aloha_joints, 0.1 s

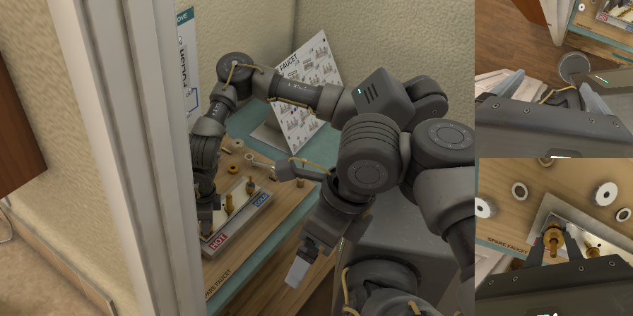R joints 95 16 -109 104 -72 1 164, 483 -121 86, 0 0 -100, 22 -97 0, 39. L joints 14 143 67 131 -70 78 161, 196 244 554, 21 2 -98, -36 -93 -10, 110. Torso joints 756. Base. Camera 217 658 1129, 16 -70 -69, -98 -21 0
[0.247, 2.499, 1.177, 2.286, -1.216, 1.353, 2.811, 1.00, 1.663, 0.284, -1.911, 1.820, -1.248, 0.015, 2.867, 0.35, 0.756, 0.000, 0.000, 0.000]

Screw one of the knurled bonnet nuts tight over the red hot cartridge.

[0.247, 2.499, 1.176, 2.285, -1.217, 1.353, 2.809, 1.00, 1.664, 0.285, -1.909, 1.820, -1.250, 0.015, 2.876, 0.26, 0.756, 0.000, 0.000, 0.000]
